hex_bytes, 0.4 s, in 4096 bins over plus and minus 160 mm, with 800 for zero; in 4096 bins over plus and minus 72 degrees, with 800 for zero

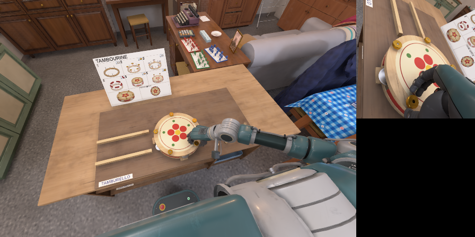R 92 642 259, 2 100 1, -92 1 40, 29, tips 15 25 124, 23 69 125, 6 69 125, -10 41 64, -21 39 59. Base. Camera 723, 0 84 54, 100 0 0

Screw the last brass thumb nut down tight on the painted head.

8097F48047FD809419B208008008008008008008008008008007F3811800800800800800800
